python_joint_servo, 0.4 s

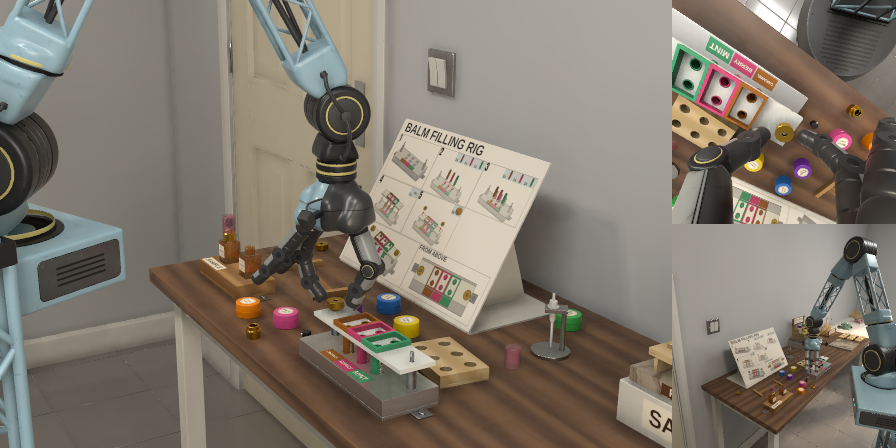R joints 54 22 11 131 -9 28 -134, 400 -328 901, 0 1 -100, -13 99 1, 35, tips 0 -30 176, 30 121 160, 0 28 178, -30 120 161. Torso joints 482. Base. Camera -732 -1222 1452, 75 59 -30, 62 -79 0
arm.servo_j([0.945, 0.389, 0.198, 2.288, -0.149, 0.481, -2.334])
arm.gripper.move(0.035)
arm.move_thumb(0.000, -0.030, 0.176)
arm.move_index(0.030, 0.121, 0.160)
arm.move_middle(0.000, 0.028, 0.178)
arm.move_ring(-0.030, 0.120, 0.161)
torso.move(0.482)
base.move(0.000, 0.000, 0.000)

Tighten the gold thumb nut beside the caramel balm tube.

arm.servo_j([0.995, 0.405, 0.254, 2.290, -0.209, 0.474, -2.519])
arm.gripper.move(0.023)
arm.move_thumb(0.000, -0.024, 0.176)
arm.move_index(0.030, 0.125, 0.156)
arm.move_middle(0.000, 0.021, 0.178)
arm.move_ring(-0.030, 0.125, 0.157)
